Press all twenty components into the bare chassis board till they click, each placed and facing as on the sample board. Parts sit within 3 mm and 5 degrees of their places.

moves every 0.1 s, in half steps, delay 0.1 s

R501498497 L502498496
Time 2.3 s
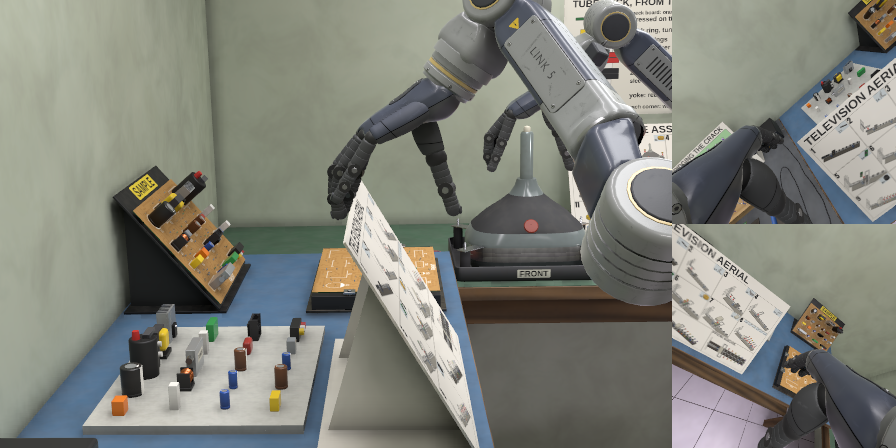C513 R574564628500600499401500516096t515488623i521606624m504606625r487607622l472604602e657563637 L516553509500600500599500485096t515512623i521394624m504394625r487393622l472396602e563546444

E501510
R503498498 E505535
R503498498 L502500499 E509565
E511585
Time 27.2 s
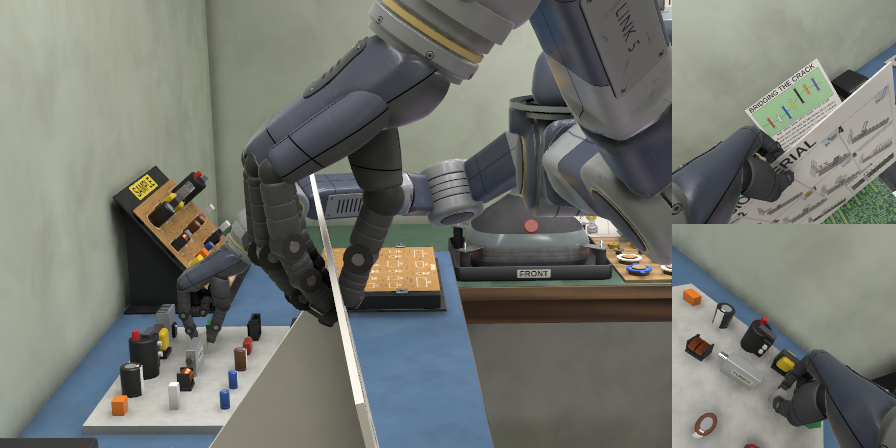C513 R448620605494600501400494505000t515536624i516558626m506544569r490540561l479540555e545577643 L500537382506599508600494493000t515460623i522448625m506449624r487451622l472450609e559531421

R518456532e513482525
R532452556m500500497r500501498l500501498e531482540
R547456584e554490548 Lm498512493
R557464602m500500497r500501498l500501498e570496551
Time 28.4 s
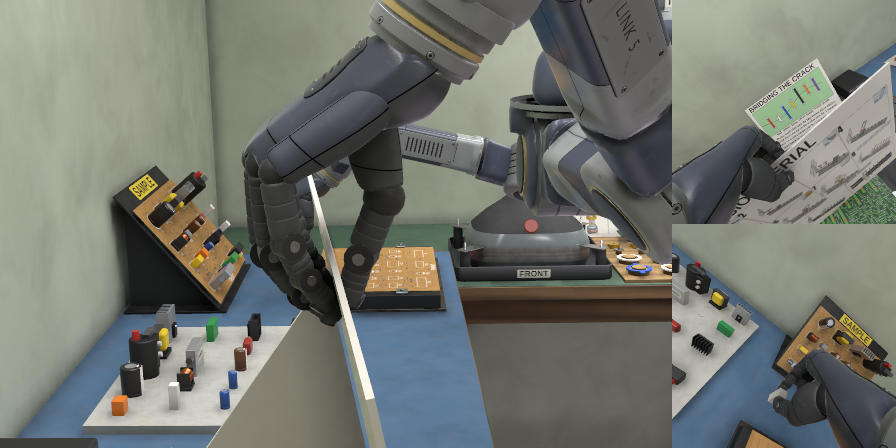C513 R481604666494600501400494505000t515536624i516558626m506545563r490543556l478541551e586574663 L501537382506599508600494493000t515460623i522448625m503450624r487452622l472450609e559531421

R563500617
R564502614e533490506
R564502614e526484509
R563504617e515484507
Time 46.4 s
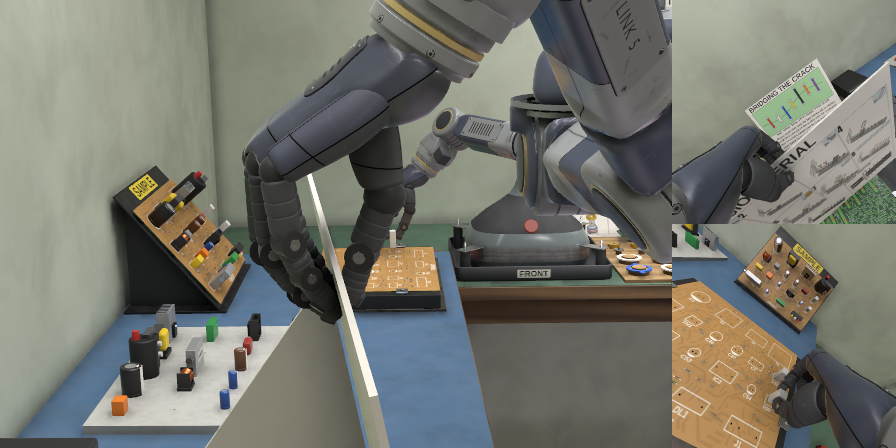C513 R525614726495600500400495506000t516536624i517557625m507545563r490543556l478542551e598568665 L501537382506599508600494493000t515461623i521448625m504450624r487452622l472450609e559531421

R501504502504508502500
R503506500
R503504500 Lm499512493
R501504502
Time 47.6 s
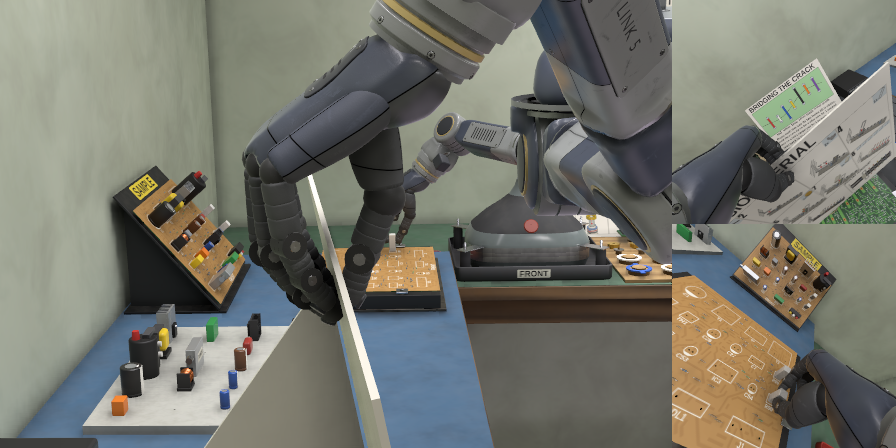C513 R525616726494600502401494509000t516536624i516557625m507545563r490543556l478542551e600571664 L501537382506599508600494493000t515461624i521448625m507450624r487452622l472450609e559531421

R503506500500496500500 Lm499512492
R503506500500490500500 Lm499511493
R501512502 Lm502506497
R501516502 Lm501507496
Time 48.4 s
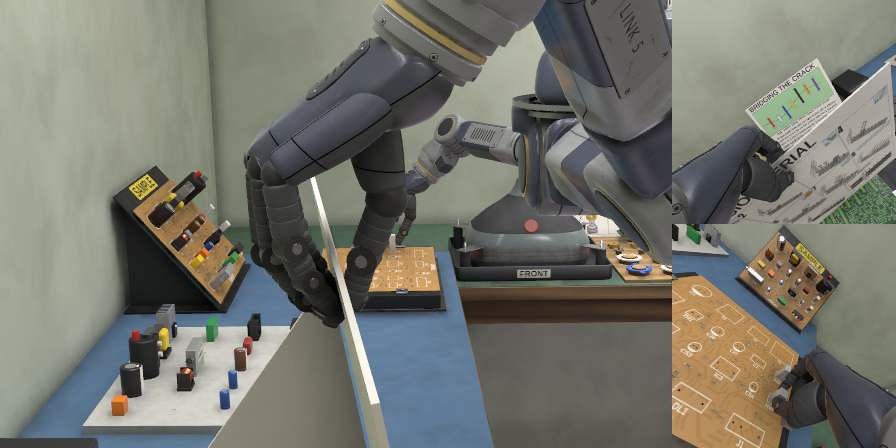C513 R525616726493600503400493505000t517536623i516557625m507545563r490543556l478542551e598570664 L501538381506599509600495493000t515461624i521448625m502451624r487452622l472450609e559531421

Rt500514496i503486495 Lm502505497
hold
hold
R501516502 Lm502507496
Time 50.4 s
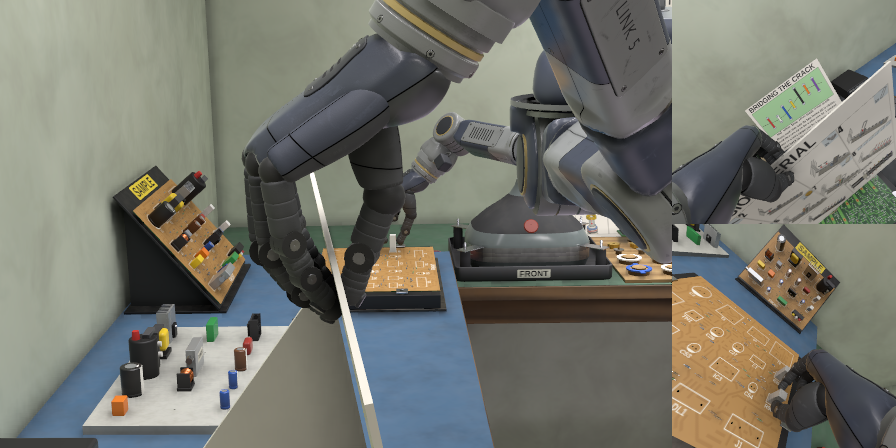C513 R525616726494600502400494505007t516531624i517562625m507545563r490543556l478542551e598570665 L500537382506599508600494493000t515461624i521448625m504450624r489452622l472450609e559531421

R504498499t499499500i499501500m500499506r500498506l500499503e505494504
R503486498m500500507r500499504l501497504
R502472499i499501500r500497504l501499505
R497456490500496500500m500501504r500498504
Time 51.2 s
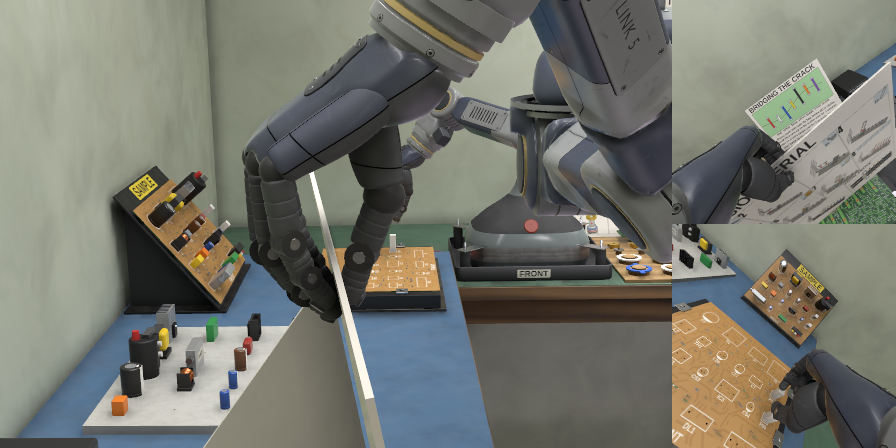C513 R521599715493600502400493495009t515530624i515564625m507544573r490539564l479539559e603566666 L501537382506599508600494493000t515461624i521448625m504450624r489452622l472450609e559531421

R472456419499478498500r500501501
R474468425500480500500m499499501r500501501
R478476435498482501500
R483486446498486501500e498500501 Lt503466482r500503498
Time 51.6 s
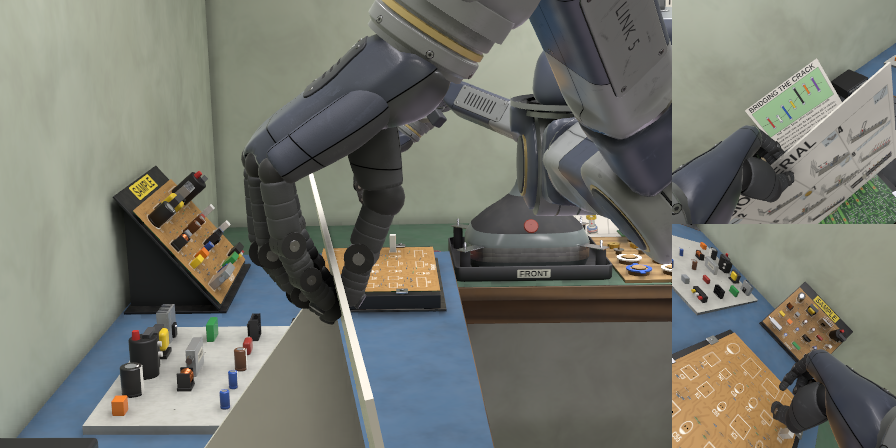C513 R515592699494600501402494480008t515530624i515564625m506544574r490540566l478539560e603566666 L500537382506599508600494493000t515461624i521448625m504450624r489452622l472450609e559531421

R486496456498488501500
R492504471498492501500
R496508483
R500508493
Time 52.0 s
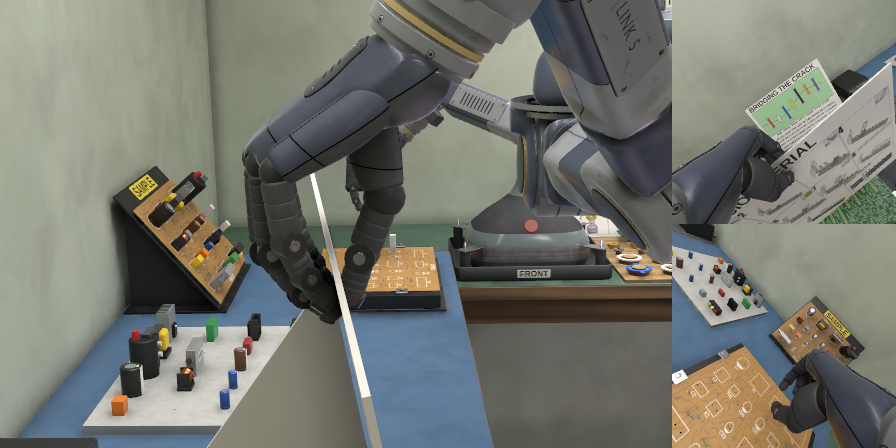C513 R512592692493600500404494474008t515530624i515563625m506543574r490540566l479539560e603567665 L501537382506599508600494493000t515461624i521448625m504450624r488452621l472450609e559531421

R502504499500498500500
hold
hold
Ri500501500
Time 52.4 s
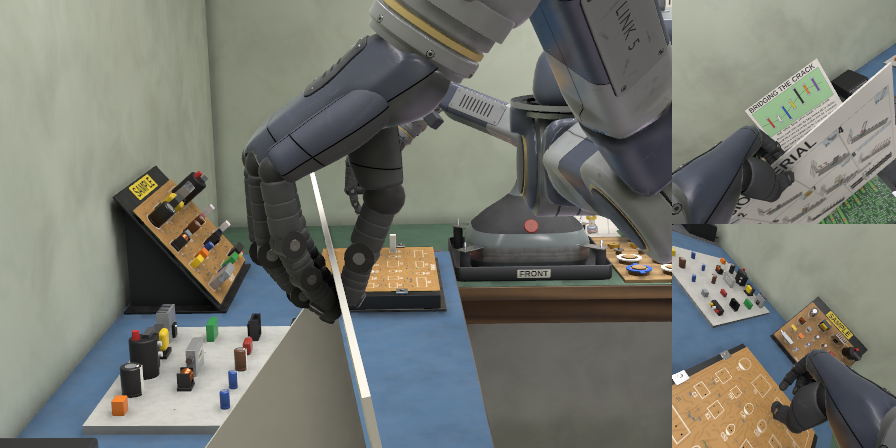C513 R512592691494600500404494474008t515530624i515563625m506543574r490540566l479539560e603567665 L501537382506599508600494493000t515461624i521448625m504450624r488452621l472450609e559531421

Rt500495502i500507502m500500504
Rt499483503i499520502m499503520
Rt500469501i505532500m499523541
Rt500465498i505531498m499555544
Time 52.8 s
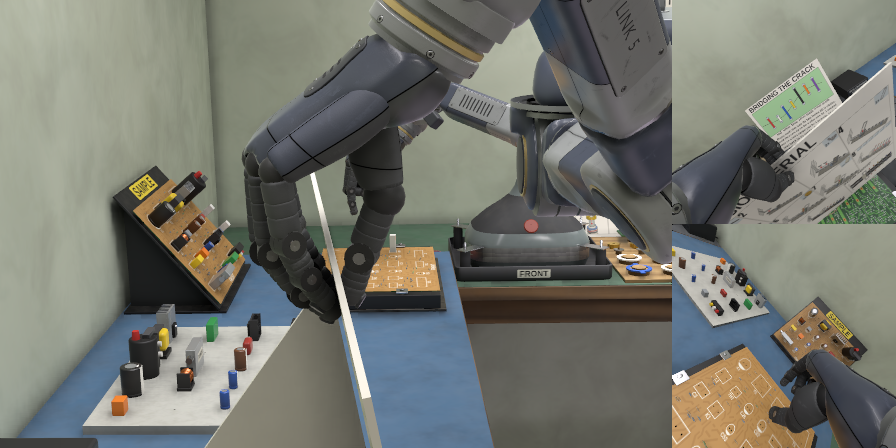C513 R512592691494600500404494474037t515514627i516584628m505547598r490540566l479539560e603567665 L501537382506599508600494493000t515461624i521448625m504450624r488452621l472450609e559531421

Rt500474496i504521497m501553528
Ri505511498m501539508
Rt500495499m501516500
hold
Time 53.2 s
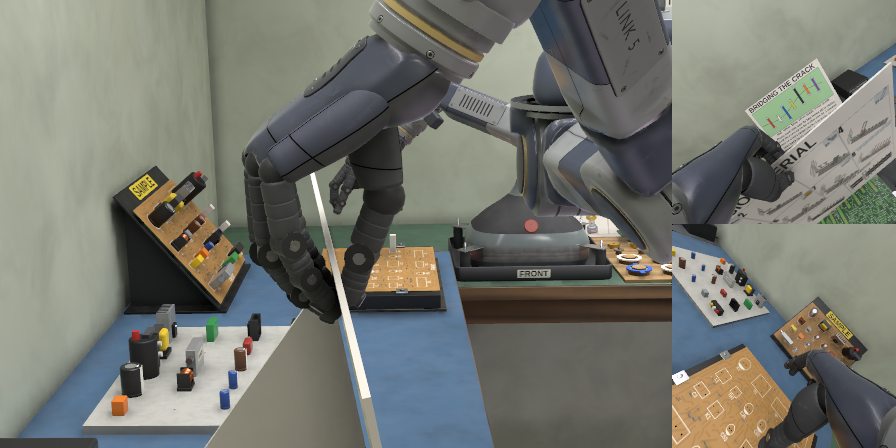C513 R512592691494600500404494474096t515488623i523604625m506604626r490540566l479539560e603567665 L501537382506599508600494493000t515461624i521448625m504450624r488452621l472450609e559531421

hold
R497500485500496500500
R491500470500492500500t500504501i500496500m500497499
R483502448500488500500t500512502i500488501m500489500e494504499
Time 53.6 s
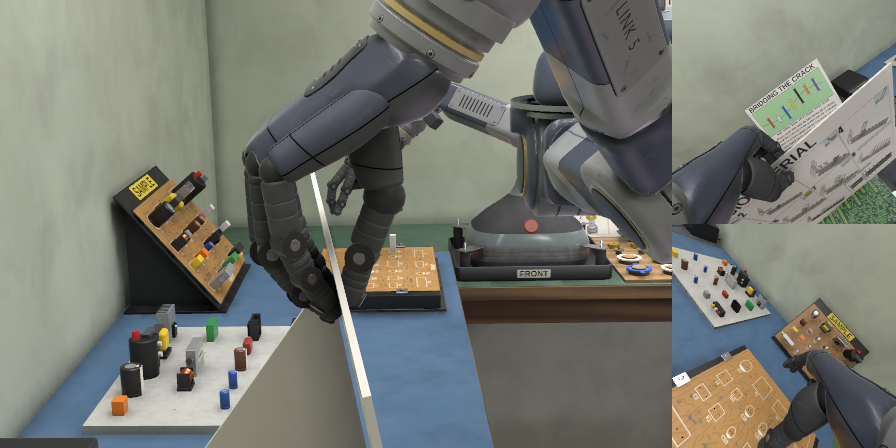C513 R511592688494600500405494471096t515489623i523603625m506605625r490540566l479539560e602568665 L501537382506599508600494493000t515461624i521448625m504450624r488452621l472450609e559531421

R476504431498482501500t500516501i500490500m500488500e489508498
R469506412498476501500t500513500i500494499m500488500e479512498
R463508396499472498500t500510500i500493499m501488500e472512498
R460508389500472500500t500512500i500490500m501488500e464510498
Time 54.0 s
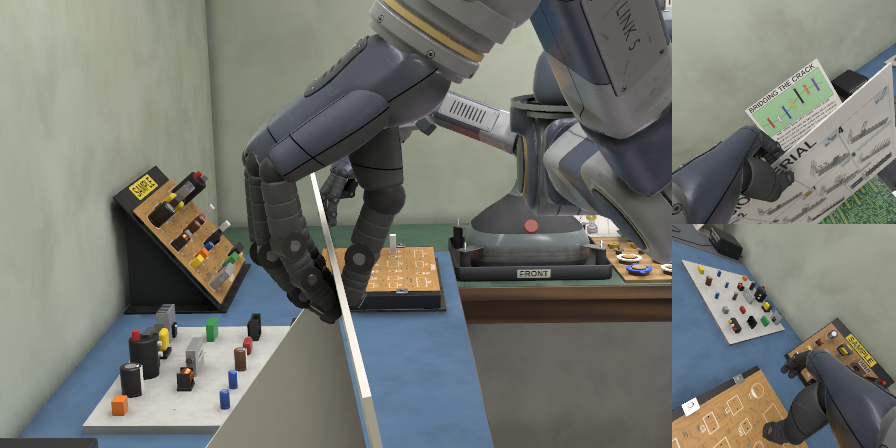C513 R504594669494600498411494455069t515506624i523590626m506589625r490540566l479539560e598570665 L501537382506599508600494493000t515461624i521448625m504450624r488452621l472450609e559531421

R461510386498470501500t500513500i500489500m500488500e459510497
R461510386498470501500t500511500i500489500m500488500e452510498
R459510384498470501500t500509500i500489500m500488500e443508496
R461510386498470501500t500509500i500488500m500489500e437504494
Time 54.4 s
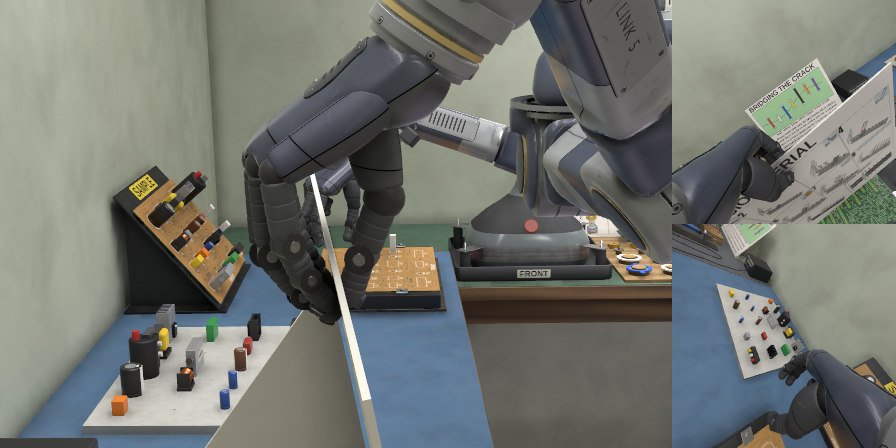C513 R494596643494600496424493436040t515520625i523576626m506573625r490540566l479539560e588572664 L501537382506599508600494493000t515461624i521448625m504450624r488452621l472450609e559531421

R461510386498470501500t500503500i500494500m500495500e431502490
R459512387498470501500t500503500i500495500m500497500e425500484
R459514387498470501500t500502499i500497499m500498499e422500480
R461514386498470501500t500508498i500495499m500495499r500500498l500500498e417498473
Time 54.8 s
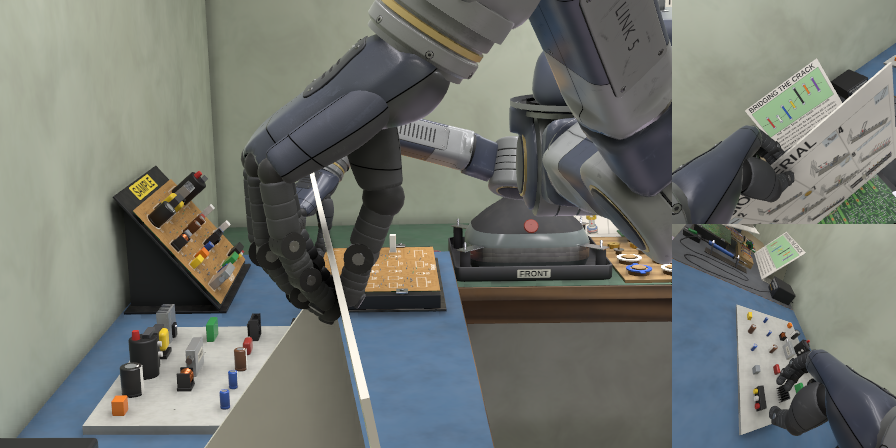C513 R485599618496600495441493420027t515525625i523567626m506567625r490540566l479539560e571572661 L500537382506599508600494493000t515461624i521448625m504450624r488452621l472450609e559531421

R461514386498470501500t500503500i500498500m500499500r499500500l500500499e415496467
R460516389498472501500t501506498i500497499m500497499r500500499l500500499e411496458
R460518389498472501500t500498501i500502501m500502501r500500501l501500501e412496449
R459518387498470501500e414494441
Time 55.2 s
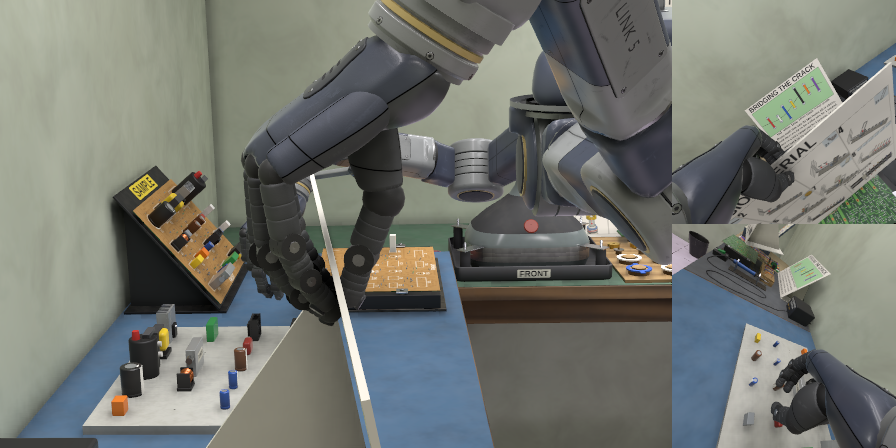C513 R475603592497600493460493409018t516531623i523564625m506564625r490540565l479539559e552571652 L500537382506599508600494493000t515461624i521448625m504450624r488452621l472450609e559531421

R460520389498470501500i500502501e414492431
R464522393498472501500m500501500e422492425
R465524399498474501500e432492421
R470526413500478503500e443494423
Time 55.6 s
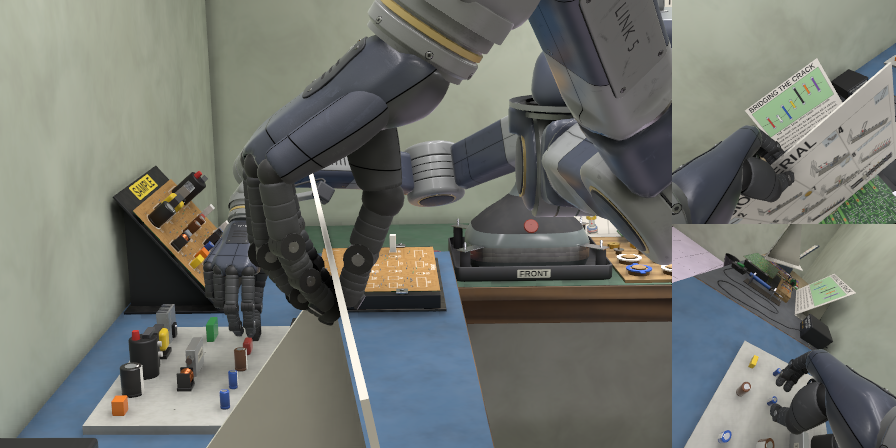C513 R466608568499600492481492402024t515527624i523567626m506567625r490540566l479539560e535569636 L500537382506599508600494493000t515461624i521448625m504450624r488452621l472450609e559531421

R475526427500482503500e456496428
R481528445498486501500e468498437
R488528459498490501500
R494524477500494500500
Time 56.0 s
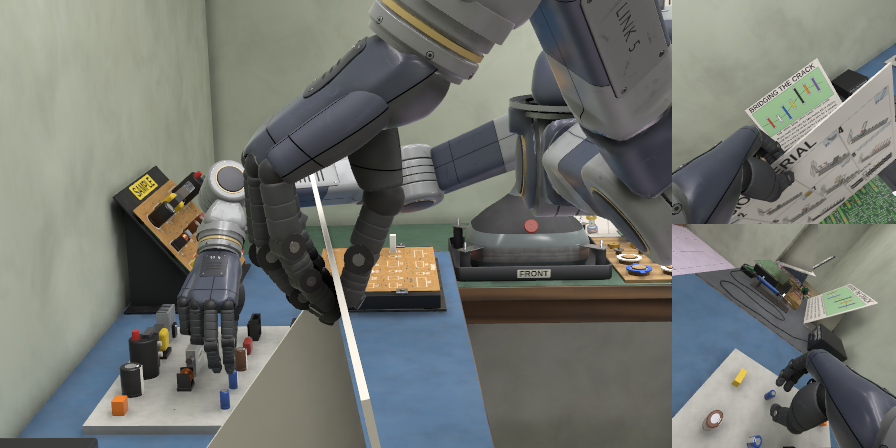C513 R461615555500600492492492401024t515527625i523567626m506567625r490540566l479539560e527568622 L500537382506599508600494493000t515461624i521448625m504450624r488452621l472450609e559531421

R497520490
R500510497
hold
R504498502
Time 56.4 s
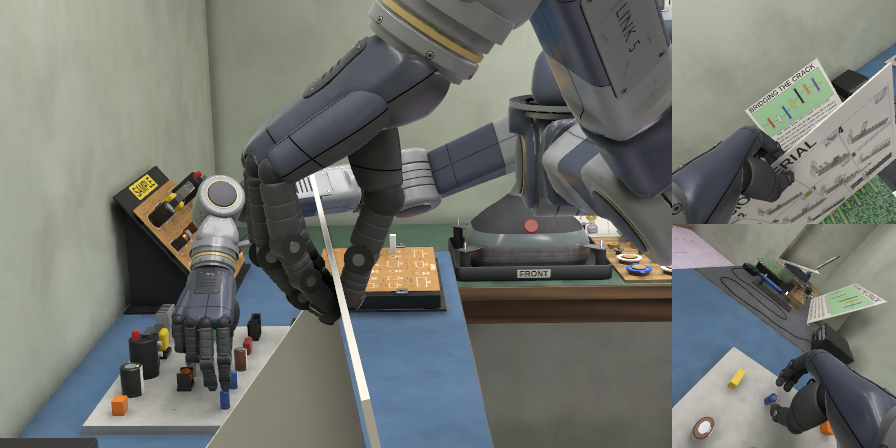C513 R461618553500600492493492401024t515527625i523567626m506567625r490540566l479539560e526569620 L500537382506599508600494493000t515461624i521448625m504450624r488452621l472450609e559531421

hold
R504500502
R504508502500500503500
R504516502498500504500
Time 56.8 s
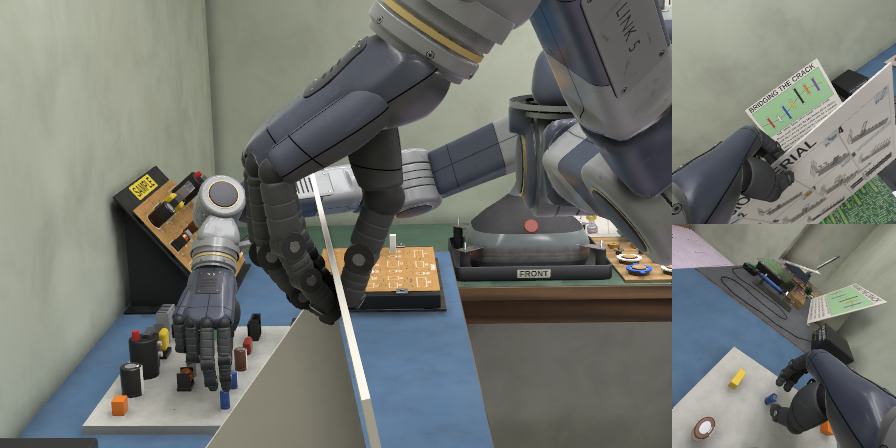C513 R461618553500600492494492401024t515527625i523567626m506567625r490540566l479539560e527569620 L500537382506599508600494493000t515461624i521448625m504450624r488452621l472450609e559531421

R504520502
R504518502t500505500i500494500m500496500
R503514500t500506500m500495500
R503508500i500493500m500495500
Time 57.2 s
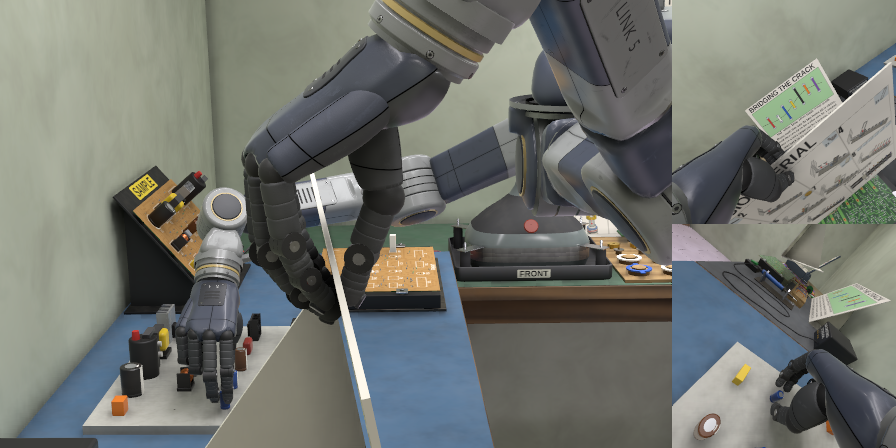C513 R461623553499600491494491401017t515531625i523562626m506564625r490540566l479539560e528572620 L500537382506599508600494493000t515461624i521448625m504450624r488452621l472450609e559531421

Rt500505500i500493500m500495500
Rt500505500i500493500m500495500
Rt500505500i500493499m500495500
Rt500500499i500497499m500494500
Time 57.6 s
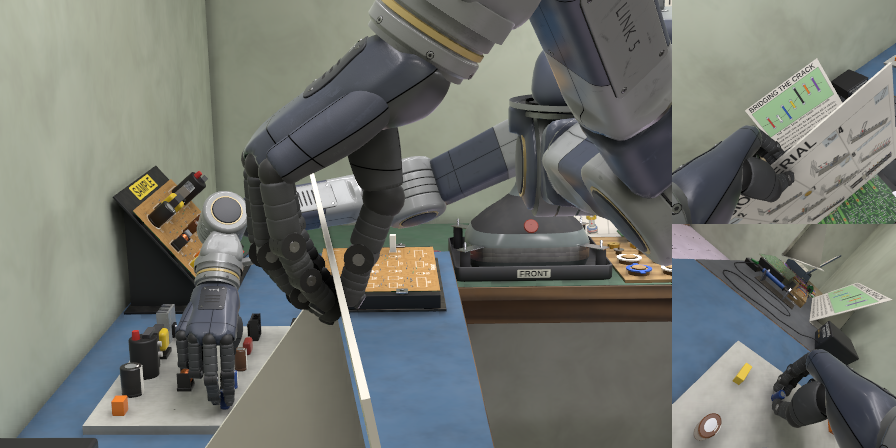C513 R461623553499600491494491401007t515535625i524556627m506557626r490540566l479539560e528572620 L501537382506599508600494493000t515461624i521448625m504450624r488452621l472450609e559531421

Rm500494500
Rt501504499i499497499m500499499
Rt501512497i499494498m500499498r500500499l500500499
Rt501516496i499492498m499497498r500500497l500500497
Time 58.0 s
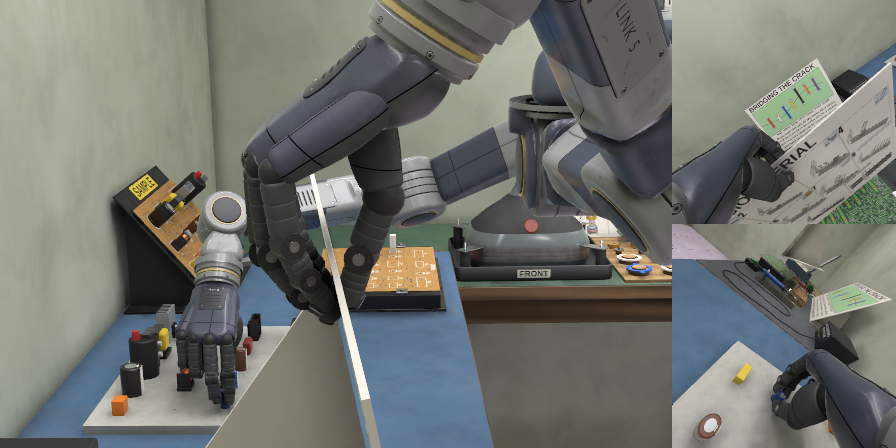C513 R461623553499600491494491401005t515534625i524555626m507555625r490540566l479539559e528572620 L500537382506599508600494493000t515461624i521448625m504450624r488452621l472450609e559531421

Rm499495498
Ri498492497m499494497r500500497l501500497
Ri497491497r500500497l501500498
R504498502t503512496r500500497l501500498
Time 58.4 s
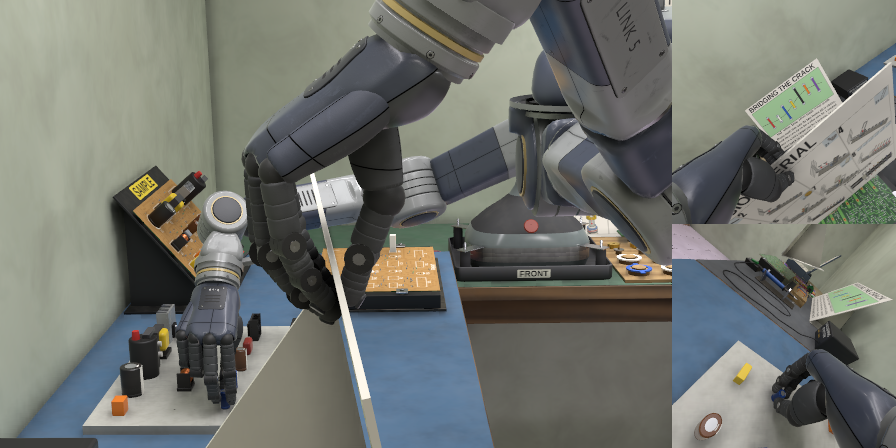C513 R461623553499600491494491401003t514537624i525554626m506555625r490540562l479539556e528572620 L500537382506599508600494493000t515461624i521448625m504450624r488452621l472450609e559531421

Ri497491497r500500497l500500498
Rt503513496i497491496r500500497l500500498
Rl500500498
Rt503514496r499501498l500501498 Lt504466481m501510494r500503499
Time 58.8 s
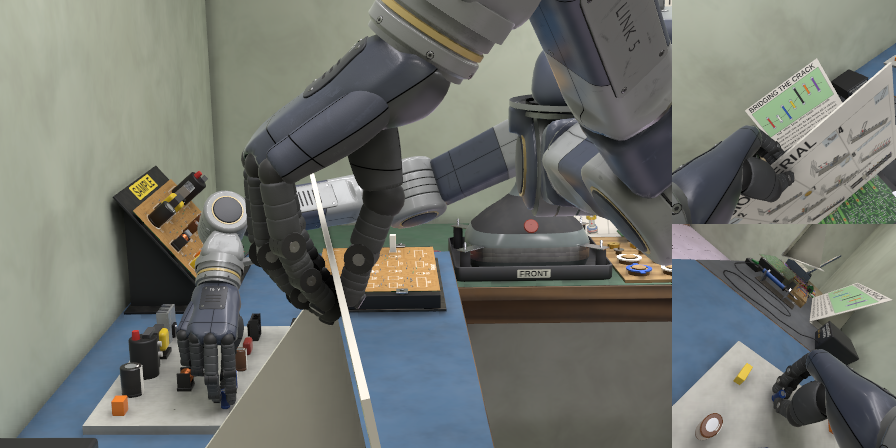C513 R461623553499600491494491401003t514537624i524554626m506555625r491540559l479540553e528572620 L500537382506599508600494493000t515461624i521448625m504450624r488452621l472450609e559531421

R502490503i497490496
R502476503t504514495r500501499l500501499 Lt504466482m500511493
R509464516500510500500t504515495r500501499l500501499 Lm498514491r501504498
R519456541500528500500m500494497e526496565 Lm499512492
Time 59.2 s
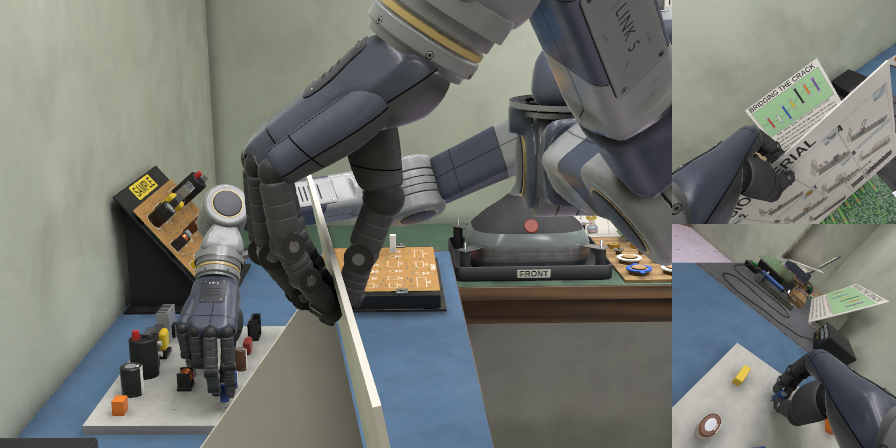C513 R462619554499600492491492401002t514537624i524555626m506555625r490541557l479541552e529571623 L500537382506599508600494493000t516461624i521448625m502451623r488452622l472450609e559531421

R531456564500544500500i498489496r500501499l500501499e550502592 Lm502506497
R539462583500556500500t504516494r500501499e571508599
R544472594500564500500e584510595 Lm501508495r500502499
R547476594499568498500r499501499e591510583
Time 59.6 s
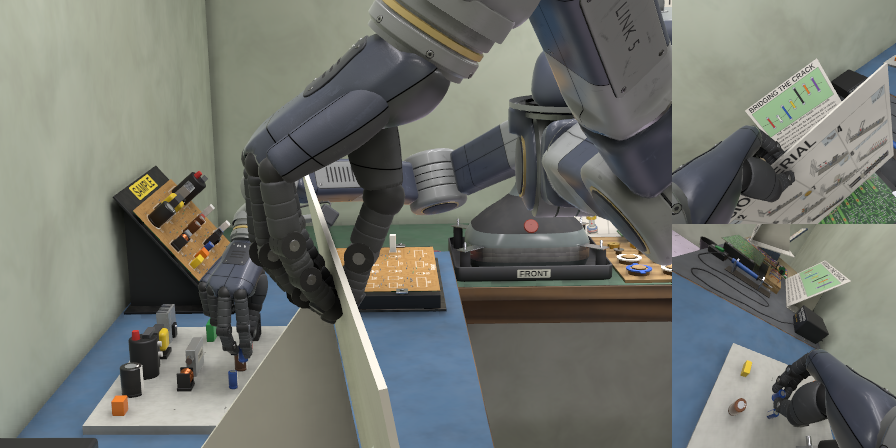C513 R469611572495600493452492413002t514537624i525554626m506555625r490542556l478542551e544573644 L501537382506599508600494493000t516461623i521448625m504450624r488452621l472450609e559531421

R549480593499568498500e590508568
R547484594500570500500t504515495i496488495e591510556 Lt503466482m500510494r501504498
R548488596500570500500e588512541
R549490597499568498500e584516529 Lm501509495
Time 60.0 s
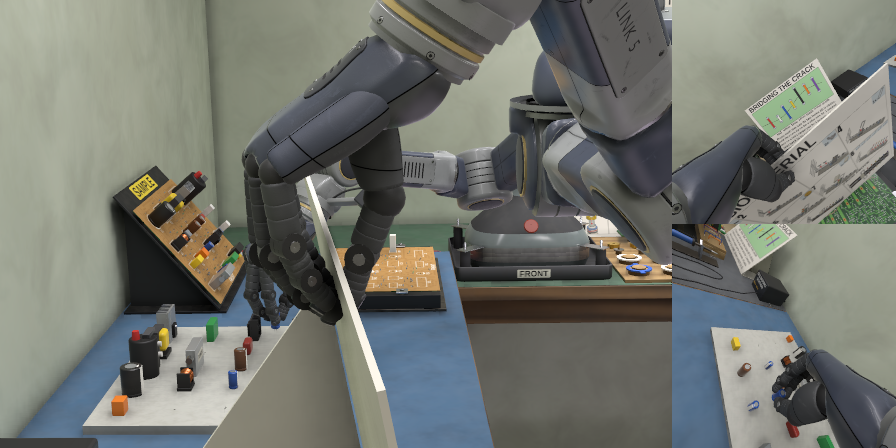C513 R479607592492600496415491449001t514538624i525554626m506554625r490543556l478542551e565575657 L500537382506599508600494493000t516461624i521448625m502451623r488452621l472450609e559531421

R551492596500568497500e576520517 Lm502505497r501503499
R551494596500570497500e569522507
R551494596500570497500e563520502 Lt502466482m501509495
R553496595502570499500e557520497
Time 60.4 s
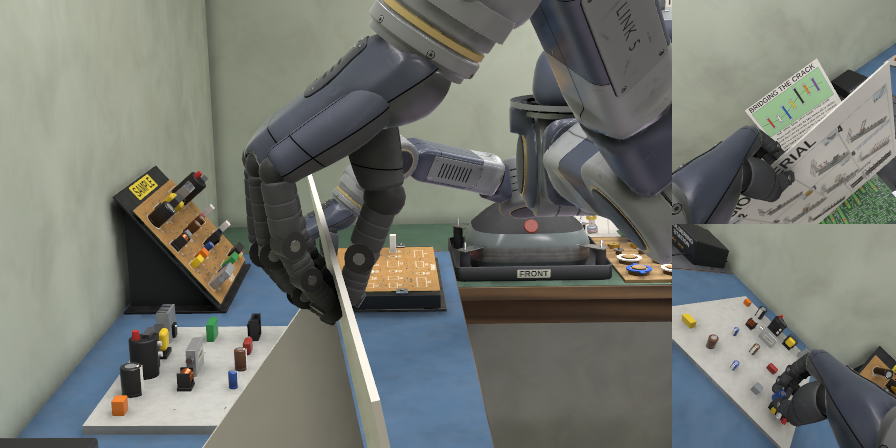C513 R490605613491600500400491499001t514537624i525554626m506554625r489543556l478542551e581580659 L501537382506599508600494493000t516461623i521448625m503450624r488452622l472450609e559531421

R556498595502570499500e550520494 Lm502508496
R557500597500570497500e543518492
R558502596500570497500e537516491
R559504593500570497500e532514490 Lm500510494
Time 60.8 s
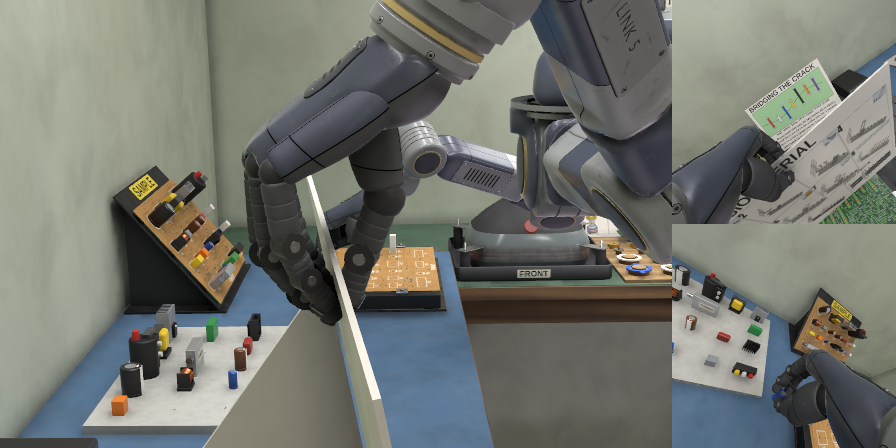C513 R502605634492600504414491549002t514537624i525554626m506554625r489543556l478542551e593585657 L501537382506599508600494493000t516461623i521448625m505450624r488452622l472450609e559531421

R560506595500570497500e525514490
R560506595500570497500e520512491 Lm501508495
R563508595500570497500e517510490 Lm503506497
R563510595500570497500e514508492
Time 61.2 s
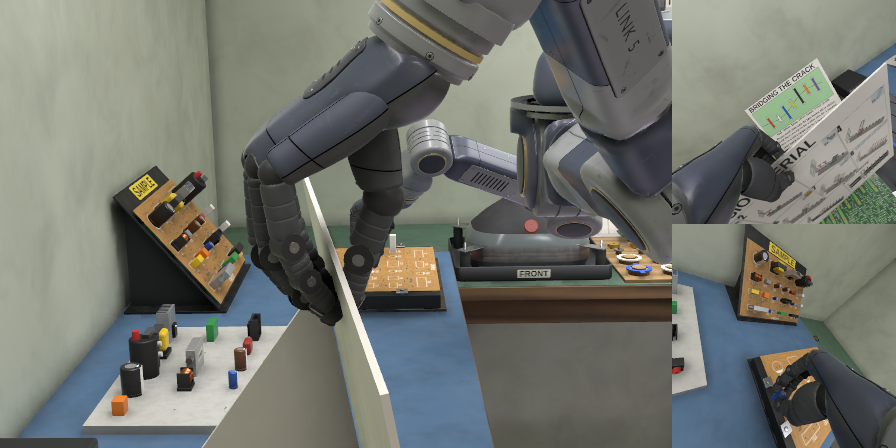C513 R515606655495600507450491586001t514537624i525554626m506554625r489543556l478542551e599588654 L500537382506599508600494493000t516461624i521448625m503450623r488452622l472450609e559531421

R563512592499568498500e510508493
R561514589499566498500t505515495i496487495m500495498e505506494 Lm501509495
R555514581500560497500e502504496
R550516570500552497500e500504497 Lm500510494
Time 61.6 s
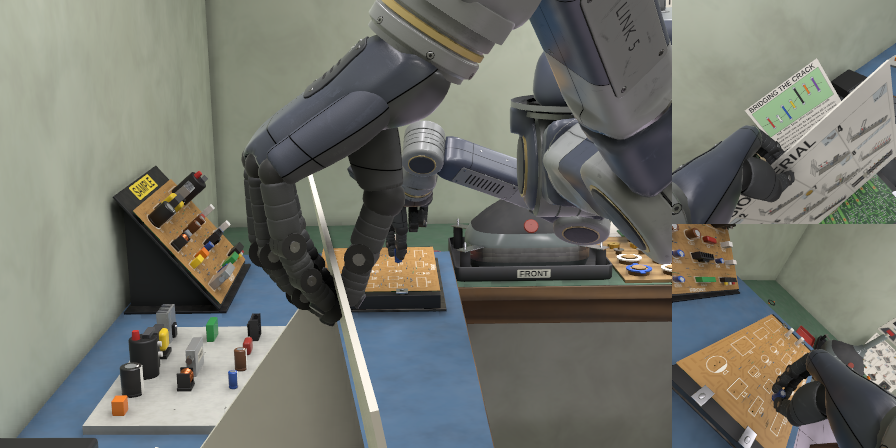C513 R528608674499600508497492600002t514537624i525554626m506554625r489543556l478542551e601589653 L500537382506599508600494493000t516461623i521448625m505450624r488452622l472450609e559531421

R542520559499542498500e499504496
R534522547499534498500e499504496 Lm501508495
R525522531500524500500 Lm503506497
R514522517500514500500
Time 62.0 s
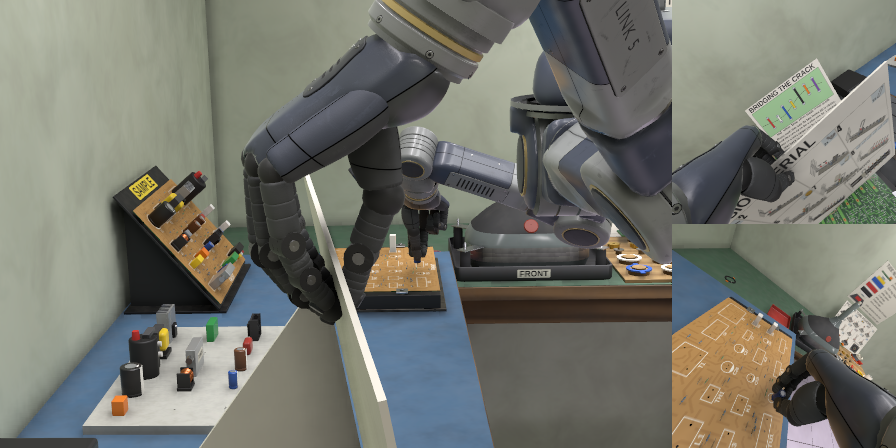C513 R535613684502600508523492597002t514537624i525554626m506554625r489543556l478542551e602591651 L500537382506599508600494493000t516461624i521448625m503450624r488452622l472450609e559531421

R506516508 Lm502508496
R501508502502500499500 Lm501509495
R503502500
Rt505516495i496486494
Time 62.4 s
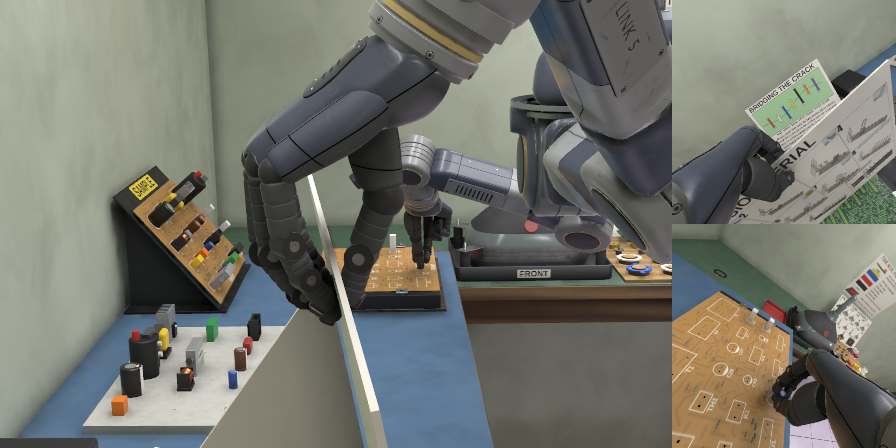C513 R536615685503600508526492596002t514537624i525554626m506554625r489543556l478542551e602591651 L500537382506599508600494493000t516461624i521448625m505450624r488452622l472450609e559531421

Lm500510494
R503500500501504502500
R503502500503512505500t503516494i496492497m500494497
R502502499503514505500 Lm499512493
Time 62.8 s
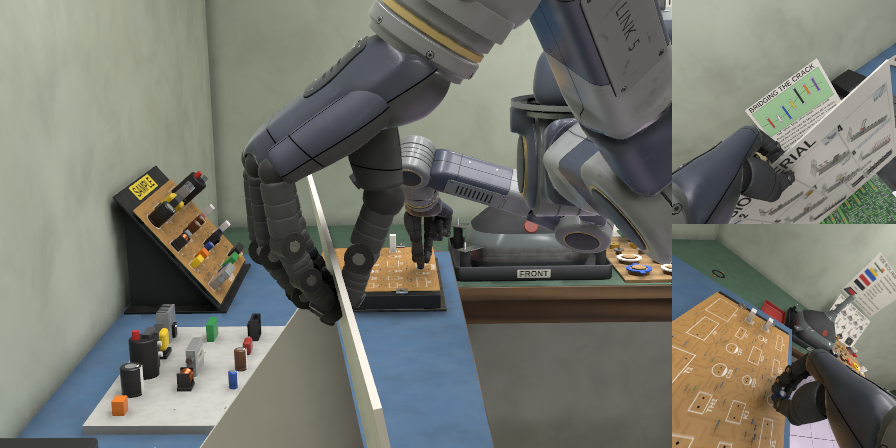C513 R536615685501600509530491595001t514537624i526554626m506554625r489543556l478542551e601592650 L501537382506599508600494493000t516461624i521448625m507450624r488452622l472450609e559531421

R502502499502512503500
R503502500501508502500 Lm500510494
R503504500t502513495m500495497 Lm502507496
R503504500t502510497i497492497m500496498 Lm501508495
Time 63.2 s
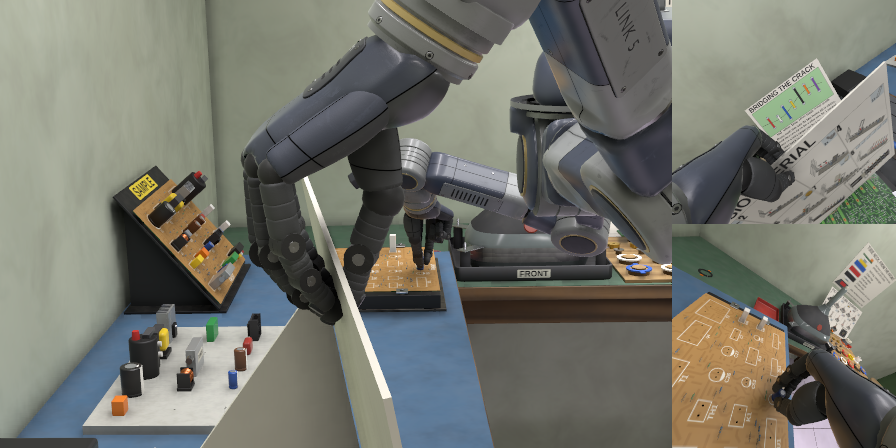C513 R536616684501599510536490593001t514538624i525555626m506554625r489543556l478542551e600593650 L500537382506599508600494493000t516461624i521448625m507450624r488452622l472450609e559531421

R504506502 Lm498512492
R504506502 Lm499511493
R501508502
R501506502 Lm500510494
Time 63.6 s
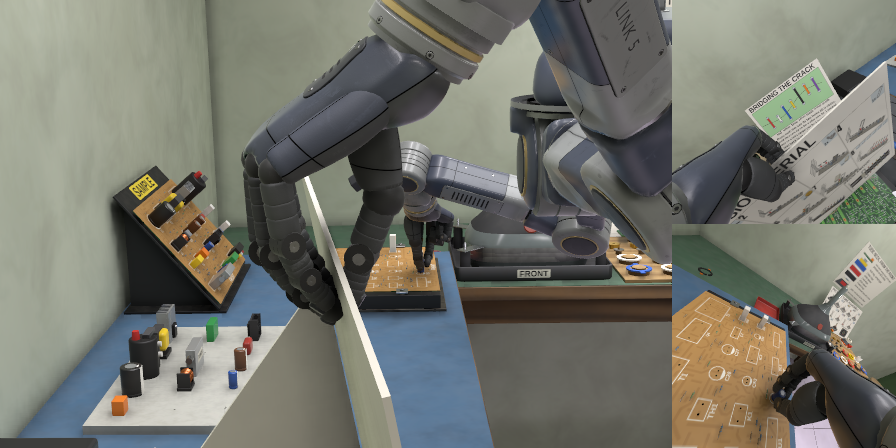C513 R536617684501599511536490593002t514537624i524555626m506554625r489543556l478542551e600593649 L500537382506599508600494493000t516461624i521448625m507450623r488453622l472450609e559531421

Lm498512493
Rt502513495i498491496
Rt502514495i498490496m500495498
Rt502516494i497490496 Lm499511493
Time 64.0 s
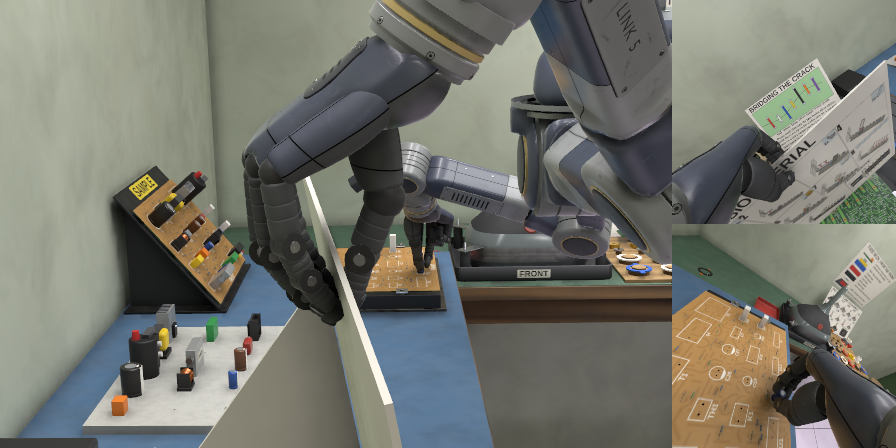C513 R536617684501599511536490593002t514538624i525555626m506554625r489543556l478542551e600593649 L501537382506599508600494493000t516461624i521448625m506450623r488453622l472450609e559531421

R503506500m500494497 Lm499510494
R501512502
R501516502t503515495 Lm501507496
R501520502498500501500 Lm502506497
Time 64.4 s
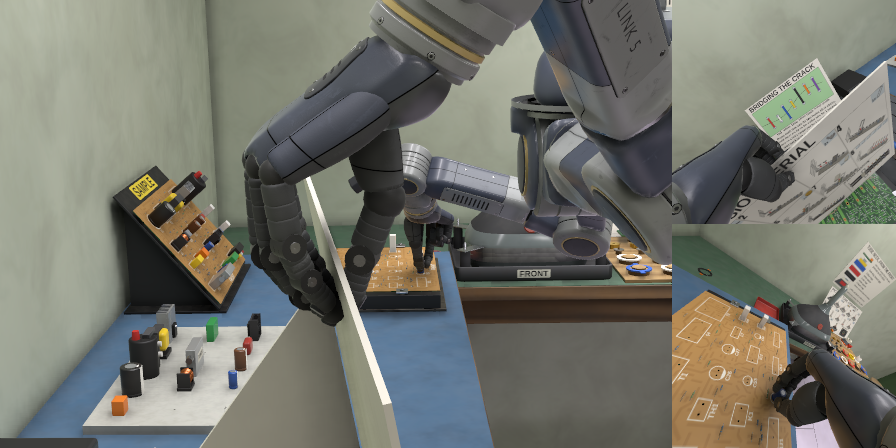C513 R536618684500599511536489593001t514538624i525555626m506554624r489543556l478542551e600594649 L501537382506599508600495493000t516461624i521448625m503451623r488452622l472450609e559531421

R501524502
R501524502
R501526502e504502499 Lt502466482m501509495
hold
